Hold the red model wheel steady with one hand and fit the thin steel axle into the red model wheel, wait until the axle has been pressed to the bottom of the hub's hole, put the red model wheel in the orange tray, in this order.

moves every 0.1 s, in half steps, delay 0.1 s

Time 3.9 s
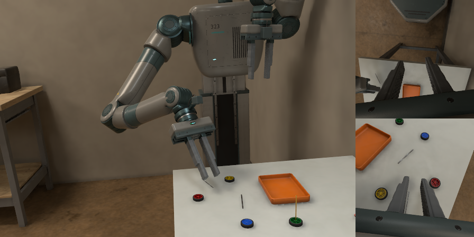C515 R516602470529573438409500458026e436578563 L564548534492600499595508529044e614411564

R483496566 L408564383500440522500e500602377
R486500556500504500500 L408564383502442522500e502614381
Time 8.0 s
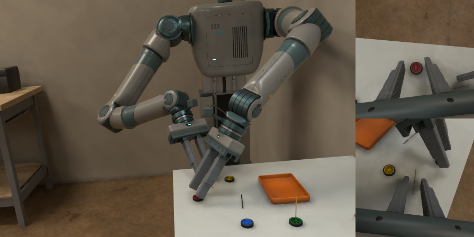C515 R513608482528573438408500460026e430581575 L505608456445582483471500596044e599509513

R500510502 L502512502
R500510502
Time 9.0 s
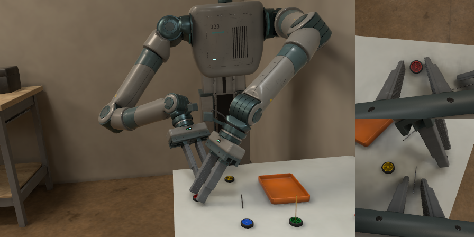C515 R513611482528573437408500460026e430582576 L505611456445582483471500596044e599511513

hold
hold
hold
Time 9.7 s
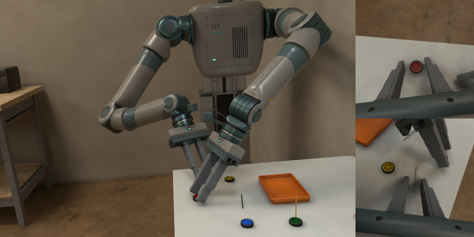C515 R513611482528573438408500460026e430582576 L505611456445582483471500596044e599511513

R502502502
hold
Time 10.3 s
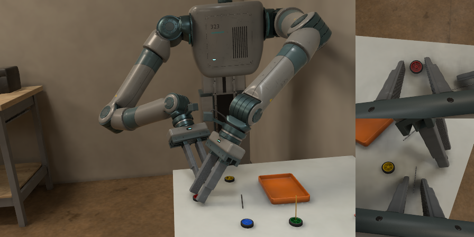C515 R513611482527573437408500460026e430582576 L505611456445582483471500596044e599511513

L500498502500500500460
L500498502500500500460
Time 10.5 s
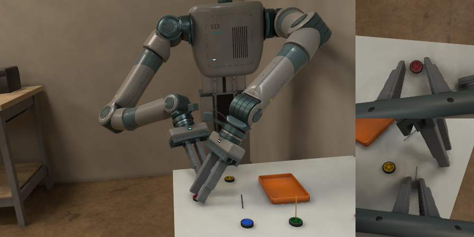C515 R513611483527573437408500460003e430582576 L505611456445582483471500596029e599511513

L500498502500500500490
L500498502500500500490
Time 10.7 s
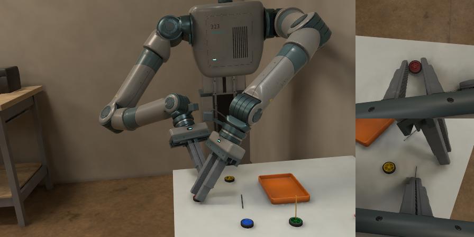C515 R513611482527573437408500460001e431582576 L505611456445582483471500596029e599511513

L502498502500500500490
hold
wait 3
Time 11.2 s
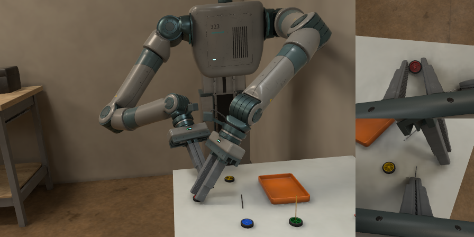C515 R513611482528573437408500460001e430582576 L505611456445582483471500596029e599511513

R498482500507504493500
R498462498516510484500
R497442492531522467500
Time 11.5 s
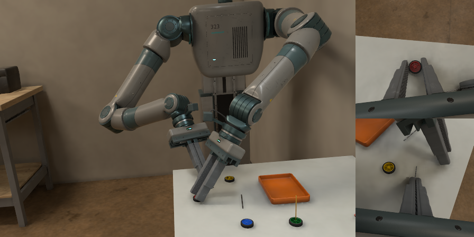C515 R513611482528573437408500460001e430582576 L505611456445582483471500596029e599511513

R499438490543532453500
R496440484555538444500
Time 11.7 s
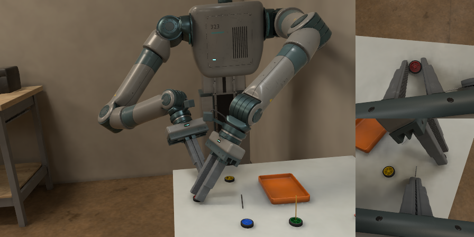C515 R512607482531575442407511465001e430581574 L505611456445582483471500596029e599511513

R494442481563542443500
R489446475567544445500
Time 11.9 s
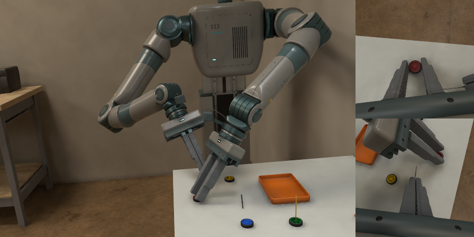C515 R512602480537578450407530479001e431580570 L505611456445582483471500596029e599511513

R487450469569544451500
R484458465572544454500
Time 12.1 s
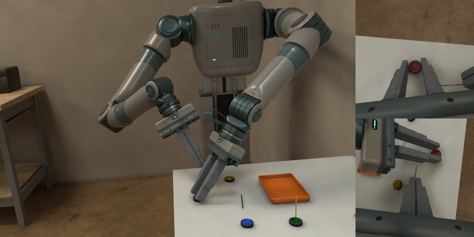C515 R511597478544580460412548498001e433578566 L505611456445582483471500596029e599511513

R484462461574544460500
R481468454575544466500
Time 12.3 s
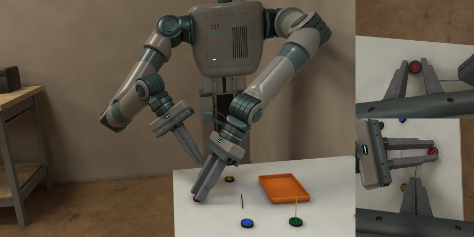C515 R510594475551581471421558520000e436576561 L505611456445582483471500596029e599511513

R483476451577544470500
R483484447580544476500
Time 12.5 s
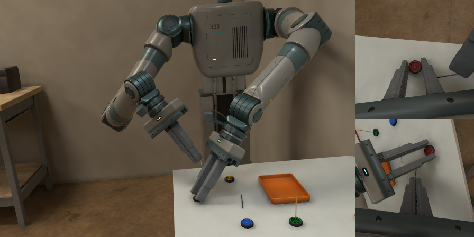C515 R508591472557580482431559543000e439573554 L505611456445582483471500596029e599511513

R487492449581544482500
R491498451579542488500e543428413 L499498506
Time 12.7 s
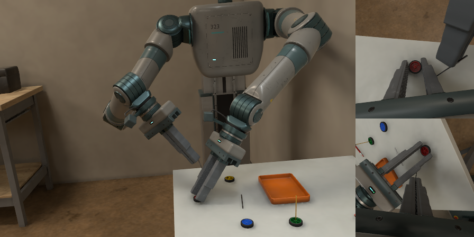C515 R506590469561578491440554559001e442570547 L505611456445582483471500596029e599511513

R491504453578538492500e546420415
R492514459572534495500
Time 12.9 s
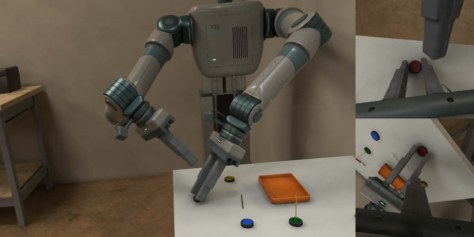C515 R505589463566575505454536581000e446564540 L505611456445582483471500596029e599511513

R494520464562528498500
R500516480540518500500
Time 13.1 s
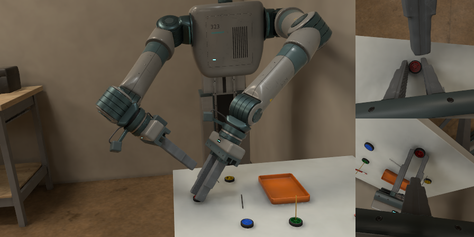C515 R504590459569571515463517591000e450558533 L505611456445582483471500596029e599511513

R501508492
hold
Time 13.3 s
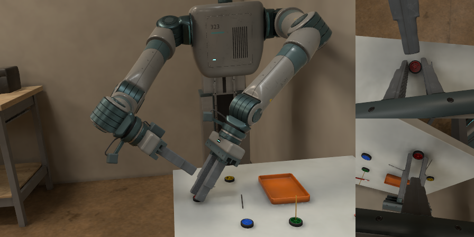C515 R504592456571567521469503595000e455552528 L505611456445582483471500596029e599511513

hold
hold
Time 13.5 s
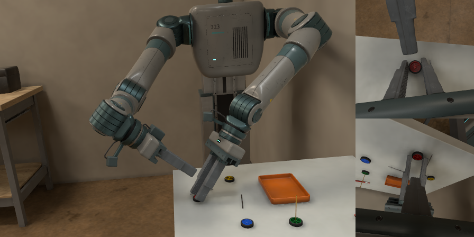C515 R504593456571567522470501595000e456552527 L505611456445582483471500596029e599511513

hold
R503496506485486495526 L508492499
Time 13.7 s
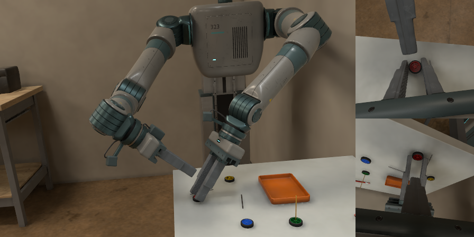C515 R504593456571568521470501595000e455552527 L505611456445582483471500596029e599511513

R503496508471472491500 L512488495
R505494512452454487500 L519486488
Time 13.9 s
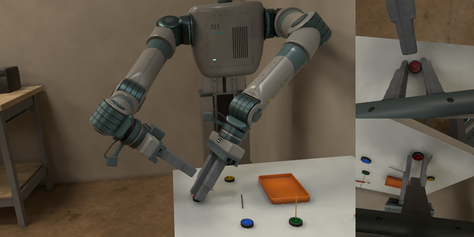C515 R504593456570568521470501595000e455552527 L505611456445582483471500596029e599511513

R505494514438442484500 L522488484
R506494516430434483500 L528494481
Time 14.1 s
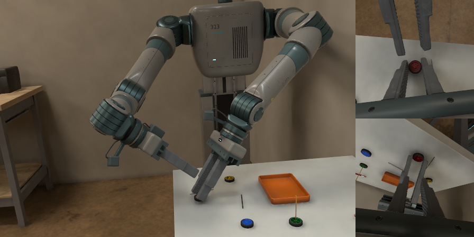C515 R504593457570568522458515590026e455552528 L506610455445582483471500596029e600510513

R506496516428432481500 L528498481
R506496516428430481500 L524502483
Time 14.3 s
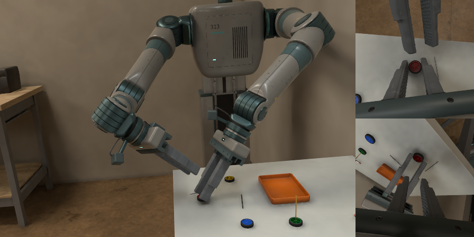C515 R504592458570569521444534575026e454553529 L508609453445582483471500596029e601511513

R506496516428430479500 L519504486
R506496518428428481500 L513504491
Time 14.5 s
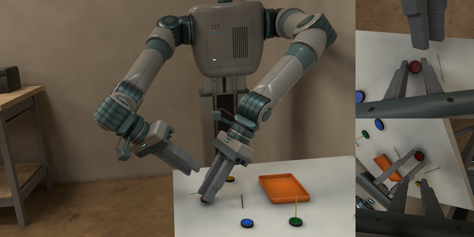C515 R505592459569569521433551553026e452554530 L510610451445582483471500596029e603512513

R506498518430428481500 L510504495
R506500518430428481500e486498505
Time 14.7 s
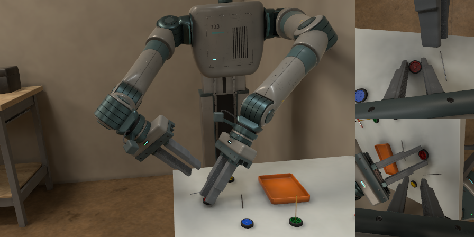C515 R505592460569570520428564526026e451555531 L511610450445582484471500596029e603514513

R506502516430428481500 L504500502
R506504516430428481500
